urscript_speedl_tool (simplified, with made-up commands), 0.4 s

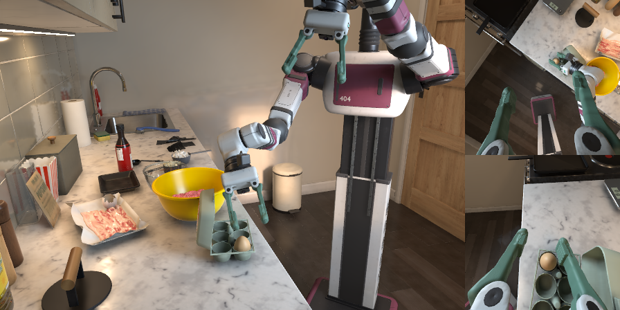R 26 398 710, 17 65 -74, -98 21 -3, 52. L 166 76 741, -28 92 -28, -90 -15 41, 100. Camera 512, -1 32 95, 100 3 0

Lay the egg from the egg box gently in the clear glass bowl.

right: speedl(in_tool([-0.052, 0.042, 0.011, -0.29, -0.53, -0.36]), a=5)
right: rq_move(122)
left: speedl(in_tool([0.000, 0.000, 0.000, 0.00, 0.00, 0.00]), a=5)
left: rq_move(0)
